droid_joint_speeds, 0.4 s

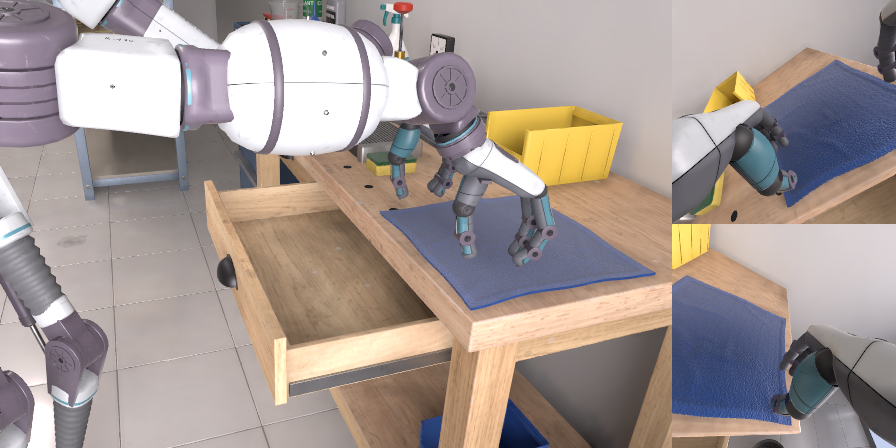R joints 101 10 -86 58 -117 52 -151, 939 120 946, 0 0 -100, 90 43 0, 46, tips 22 24 153, 30 91 154, 6 91 154. L joints 62 34 -35 102 14 -105 70, 778 290 946, 1 0 -100, -73 -69 -1, 46, tips 21 -25 153, 30 -91 154, 5 -91 154. Torso joints 488. Camera 1034 -640 1324, -37 82 -43, 91 42 3

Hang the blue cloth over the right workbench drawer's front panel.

[-0.11, -0.07, -0.02, -0.21, 0.00, -0.16, -0.12, 0.61, 0.000, 0.000, 0.000, 0.000, 0.000, 0.000, 0.000, 0.000, 0.000, -0.15, 0.07, -0.02, -0.02, -0.03, 0.18, 0.07, 0.62, 0.000, 0.000, 0.000, 0.000, 0.000, 0.000, 0.000, 0.000, 0.000, -0.001]
